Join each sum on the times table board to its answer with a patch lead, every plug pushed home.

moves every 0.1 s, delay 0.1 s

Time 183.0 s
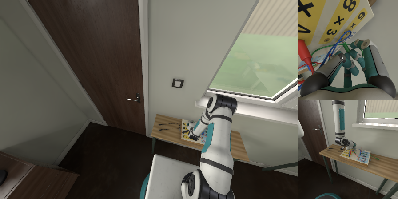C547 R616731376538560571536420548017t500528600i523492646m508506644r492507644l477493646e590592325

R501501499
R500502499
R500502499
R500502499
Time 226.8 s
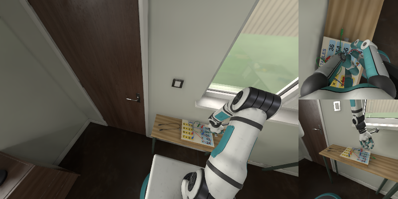C547 R655714347545589500420541456027t500528600i523493647m511515646r489515647l477492647e598569307

R521526502515532503500
R519535507512526502500
R517540511509517501500
R511533511505508500500
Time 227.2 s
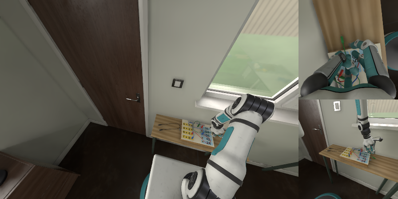C547 R663729350542591499409542497027t500528600i523493647m511515646r489515647l477492647e606583311

R505520508
R501509504
R500503501
hold
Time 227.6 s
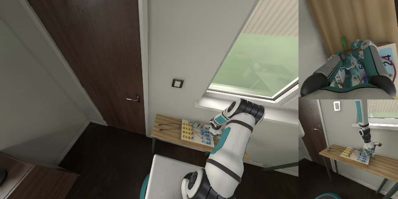C547 R665735352542591500409542500027t500528600i523493647m511515646r489515647l477492647e607589313

hold
hold
R500497499497493499500
R500495499494485499500
R500495499491476498500
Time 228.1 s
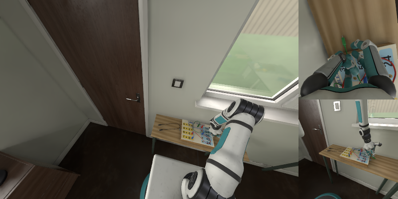C547 R665735352543590500410543492027t500527600i523493647m511515646r489515647l477492647e607589313

R500496498487468497500
R500497498485464497500
R500498498485463497500
R500498498485463497500
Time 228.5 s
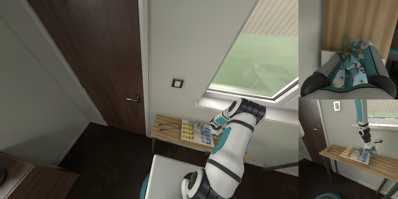C547 R665733352545589504427539444027t500528600i523493647m511515646r489515647l477492647e607587312

R500498498485464497500
R501498498485464496500
R501499498485464496500
R501498498484464496500
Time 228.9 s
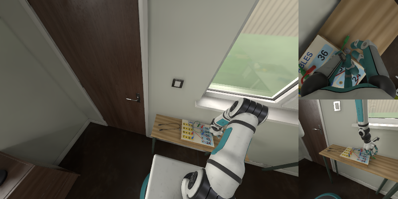C547 R666733352546588508471524407027t500527600i523493647m511515646r489515647l477492647e608586311

R501498498484464496500
R500499499485463496500
R500499499485463495500
R500499498485464495500
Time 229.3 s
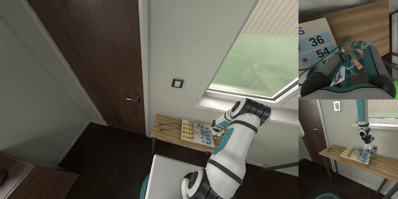C547 R666733352546588513525501403027t500528600i523493647m511515646r489515647l477492647e609585310

R500499498485464495500
R501499498486464495500
R501499498486463495500
R501499498486463496500
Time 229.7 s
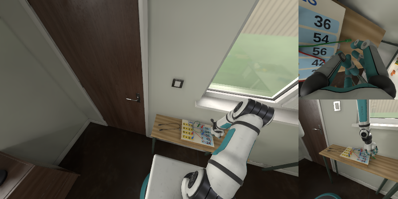C547 R666733351544588518571478433027t500528600i523493647m511515646r489515647l477492647e610585308

R501498498487464497500
R502498498492469504500
R502499498496475511500
R503498497498476512500
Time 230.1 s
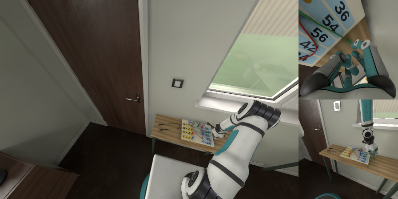C547 R667733351532592524594473479027t500528600i523493647m511515646r489515647l477492647e615584304

R503499497498474509500
R502499499496470503500
R500499499494466496500
R500499499493464493500
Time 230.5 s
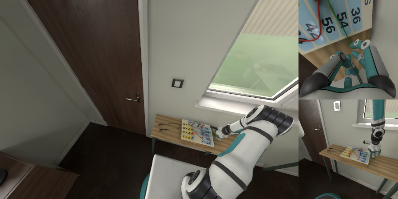C547 R667733351513595528596481521027t500528600i523493647m511515646r489515647l477492647e618585300

R500499499493463492500
R500499499493463491500
R500499499494464491500
R500500499493464491500
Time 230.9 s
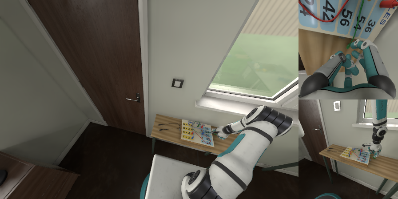C547 R667733351511597524567475570027t500528600i523493647m511515646r489515647l477492647e618586301

R500500499493464492500
R500499499493464492500
R500499499493466492500
R500499500496478495500
